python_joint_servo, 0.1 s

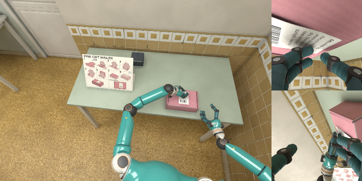R joints 132 108 -106 139 -6 -35 -47, 575 -229 182, 92 37 -13, -27 36 -89, 69, tips 0 -44 145, 12 42 147, -12 43 147. L joints 117 39 -64 66 85 -52 -92, 725 -77 102, 45 -58 -68, 81 58 3, 12, tips 0 15 146, 12 -13 146, -12 -14 147. Torso joints 311. Base. Camera 44 100 1174, 48 16 -86, 27 -96 -3
right.servo_j([2.301, 1.880, -1.856, 2.428, -0.098, -0.607, -0.829])
right.gripper.move(0.069)
right.move_thumb(0.000, -0.044, 0.145)
right.move_index(0.012, 0.042, 0.147)
right.move_middle(-0.012, 0.043, 0.147)
left.servo_j([2.050, 0.673, -1.124, 1.158, 1.488, -0.909, -1.598])
left.gripper.move(0.012)
left.move_thumb(0.000, 0.015, 0.146)
left.move_index(0.012, -0.013, 0.146)
left.move_middle(-0.012, -0.014, 0.147)
torso.move(0.311)
base.move(0.000, 0.000, 0.000)

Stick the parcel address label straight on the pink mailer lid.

right.servo_j([2.296, 1.892, -1.855, 2.422, -0.102, -0.587, -0.827])
right.gripper.move(0.070)
right.move_index(0.012, 0.043, 0.147)
left.servo_j([2.039, 0.661, -1.135, 1.145, 1.483, -0.906, -1.603])
left.gripper.move(0.019)
left.move_index(0.012, -0.027, 0.151)
